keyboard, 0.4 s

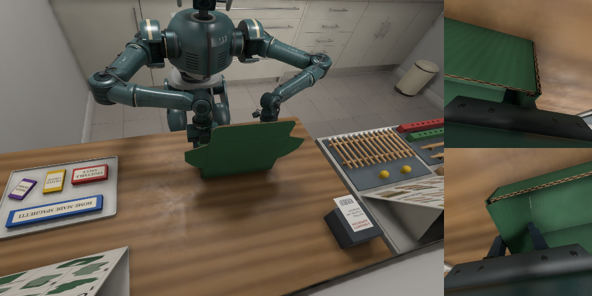R -6 654 504, 6 98 -19, 98 -2 21, 42. L 253 688 563, 9 91 -39, 97 0 23, 10. Base. Camera 712, 8 77 63, 99 -10 0

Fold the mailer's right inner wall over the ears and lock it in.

R> a9 f14 k10 l2 x12 L> x1
